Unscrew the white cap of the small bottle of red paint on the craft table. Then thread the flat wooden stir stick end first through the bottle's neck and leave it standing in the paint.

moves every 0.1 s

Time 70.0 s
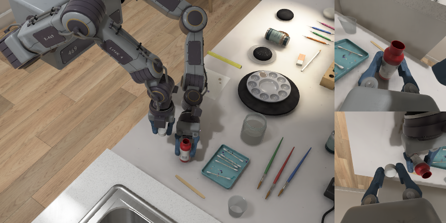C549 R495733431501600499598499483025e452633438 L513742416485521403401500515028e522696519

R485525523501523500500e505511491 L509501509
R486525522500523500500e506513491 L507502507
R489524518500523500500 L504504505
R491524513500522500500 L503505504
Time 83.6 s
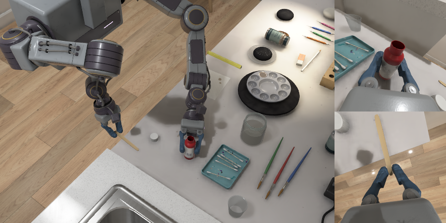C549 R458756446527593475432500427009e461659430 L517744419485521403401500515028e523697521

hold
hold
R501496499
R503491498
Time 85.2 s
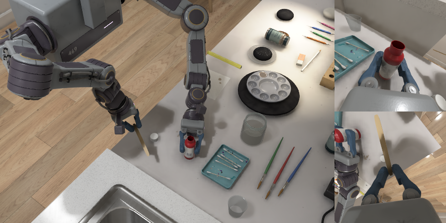C549 R476732435537593504412537471009e427643400 L517744419485521403401500515028e523697521

R520477497517517494500
R520477497517517494500
R519477497517517494500
R520477496517517494500
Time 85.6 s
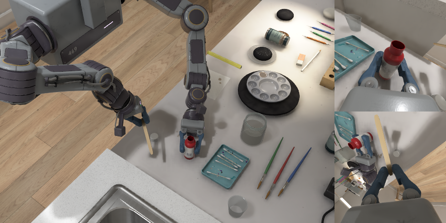C549 R483725434545588514411546498009e419644397 L517744419485521403401500515028e523697521

R520477496518516494500
R520477496518516494500e484510491
R520477496517516493500
R520478496517517494500
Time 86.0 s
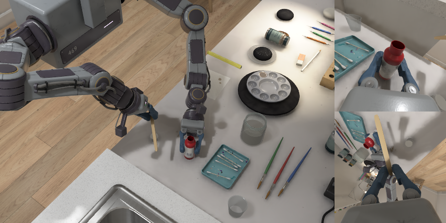C549 R490717433555581522417550524009e414646394 L517744419485521403401500515028e523696521

R520477496517517494500
R520477496518517494500
R519477496518517494500
R519477496517517494500
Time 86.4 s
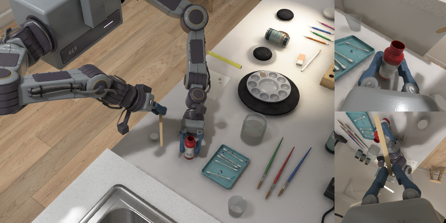C549 R497709431565572525428548550009e411648393 L517744419485521403401500515028e523696521

R520477496517517494500
R520478496517516493500
R520482494517516493500
R519487494517516493500
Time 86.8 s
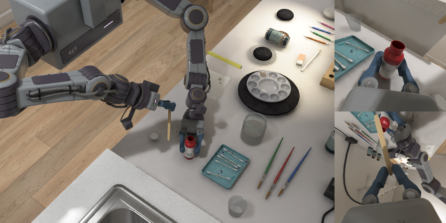C549 R503702430574562525443540571009e410650392 L517744419485521403401500515028e523696521

R518493493518517494500
R517498493518517494500
R517501492517517494500
R517502492517517494500
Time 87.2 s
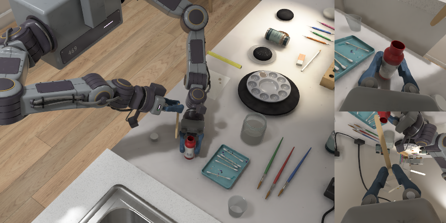C549 R509701427583552521461527588009e411654391 L517744419485521403401500515028e523696521

R517503492517517494500
R517503492517517494500
R516503492517516494500
R515502493516515494500
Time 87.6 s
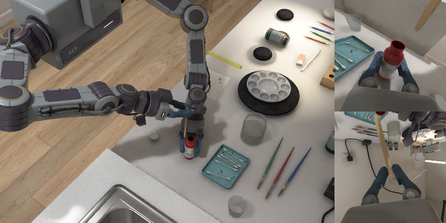C549 R515702424590542514480510597009e414659390 L517744419485521403401500515028e523696521

R512502494513513495500
R509501496509509496500
R505501497505506498500
hold
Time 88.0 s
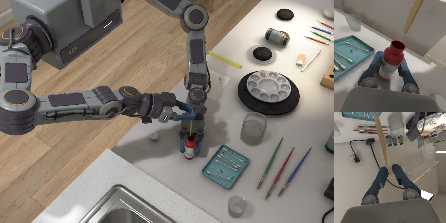C549 R518702423592537508491500600009e416662391 L517744419485521403401500515028e523697521

hold
hold
R501501501
R501503501
R502506502
